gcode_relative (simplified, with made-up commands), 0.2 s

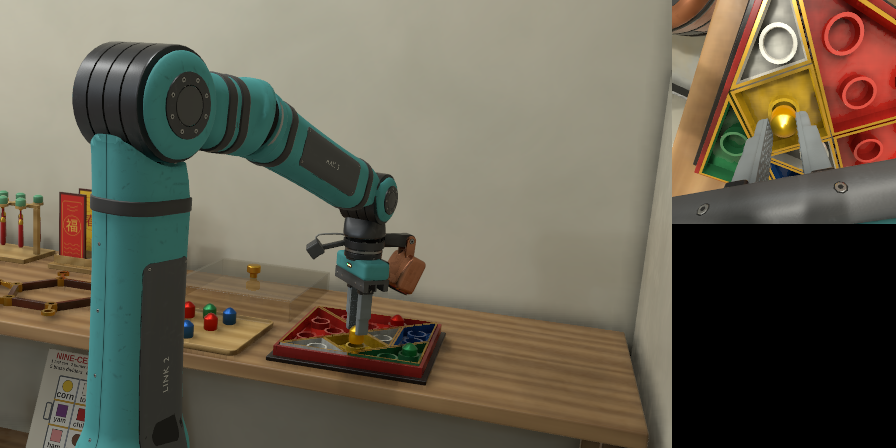R 580 29 61, 0 0 -100, 53 85 0, 24. Camera -536 -620 468, 83 53 -18, 54 -84 7

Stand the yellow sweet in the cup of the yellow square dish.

G91 G1 X-0.2 Y0.4 Z-3.1 A0.0 B0.0 C0.0 S21.6
